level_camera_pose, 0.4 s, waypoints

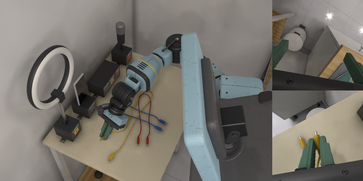R -131 1111 654, -40 81 -44, -74 0 67, 11. L 21 872 144, 0 100 0, -17 0 -98, 110. Base. Camera 2024, 0 78 63, 100 0 0
R467778413460581456426500567011 L505718286500600500483500402110 B500500500

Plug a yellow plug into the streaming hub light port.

R476777447444580480466500594000
